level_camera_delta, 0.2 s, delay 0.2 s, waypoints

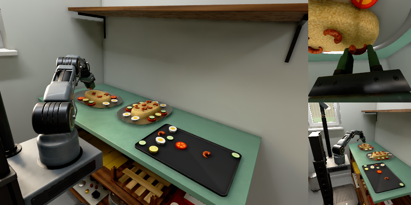R -445 404 1224, 16 91 38, -93 1 36, 34. Base. Camera 495, 3 38 93, 100 -8 0

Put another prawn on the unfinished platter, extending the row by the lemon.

R500500500500500500499 B500500500
